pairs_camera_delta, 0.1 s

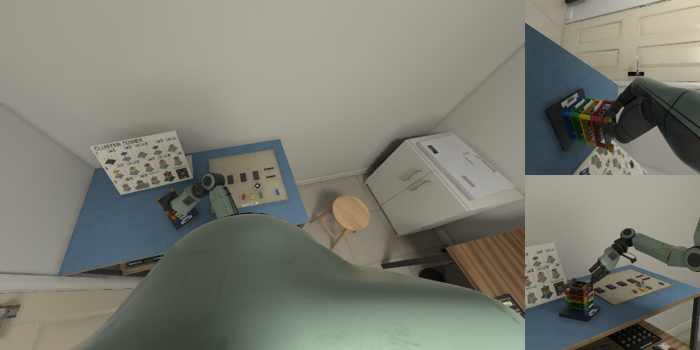R -391 135 840, -61 4 79, -55 71 -45, 2, tips 20 39 148, 24 69 150, 8 52 83, -14 49 74. Base. Camera 941, 0 -53 -85

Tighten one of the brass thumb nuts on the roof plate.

position x=+0 y=+1 z=+2 rotation rx=+0.3 ry=+5.2 rz=+8.3 grip=-2 thumb thumb_x=+3 thumb_y=+28 thumb_z=-11 index index_x=+3 index_y=-27 index_z=-13 middle middle_x=+0 middle_y=+0 middle_z=-4 ring ring_x=+0 ring_y=+1 ring_z=-3 | base forward=+0 left=+0 turn_left=+0.0
